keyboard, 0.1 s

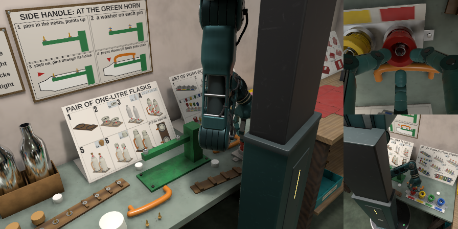R 264 563 921, 0 100 0, -100 0 -4, 31, tips 0 -24 152, 21 12 152, -21 12 152. Base. Camera 1391, -2 44 90, 100 5 0

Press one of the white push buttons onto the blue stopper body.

> a2 r10 w1 z13 thumb 0 -5 0 index 4 2 0 middle -4 2 0
